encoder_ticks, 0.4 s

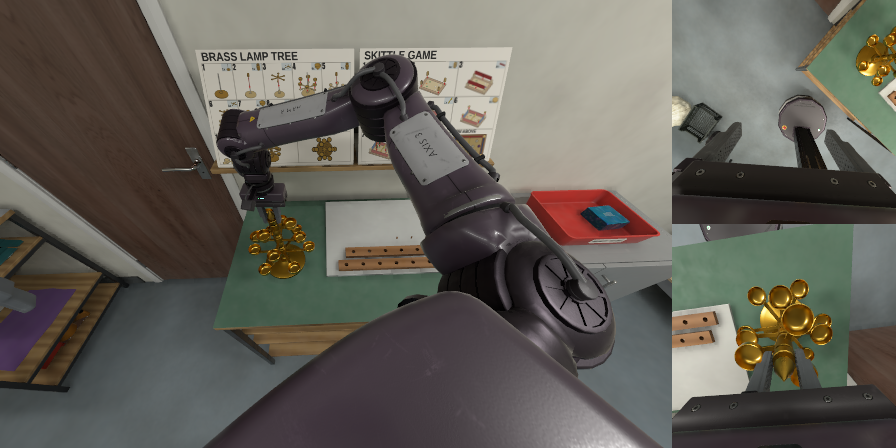R joints 106 24 -122 74 -69 20 -1, 581 -176 248, 0 0 -100, 63 78 0, 29. L joints 162 38 -136 111 -81 49 144, 415 233 502, 0 0 -100, 0 -100 0, 110. Torso joints 848. Base. Head -39 50. Camera 116 -47 755, 50 -40 -77, -62 -78 0
3253,2317,662,2893,1260,2280,2038,29,3887,2482,497,3313,1130,2610,3690,110,848,0,0,2048,1608,2617

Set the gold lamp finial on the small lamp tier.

3212,2334,732,2876,1213,2232,2566,0,3887,2480,497,3311,1130,2611,3689,110,848,0,0,2048,1608,2617
